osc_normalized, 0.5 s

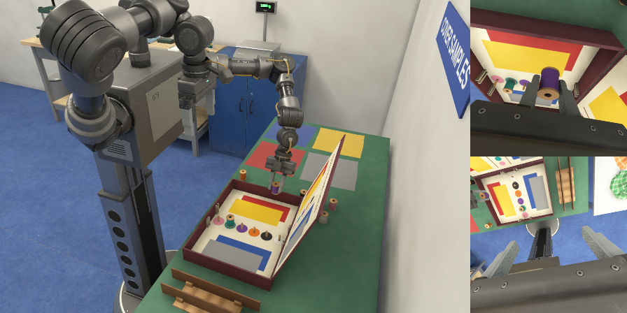R 343 -178 1363, 0 0 -100, 0 -100 0, 110. L 473 176 912, -4 -42 -91, 99 -12 1, 31. Base. Camera 699 -841 1752, -30 77 -56, 93 37 0

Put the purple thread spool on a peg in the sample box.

[0.000, 0.000, 0.000, 0.000, 0.000, 0.000, -1.00, -0.172, -0.331, -0.014, -0.002, -0.004, -0.488, 0.57, 0.000, 0.000, 0.000]
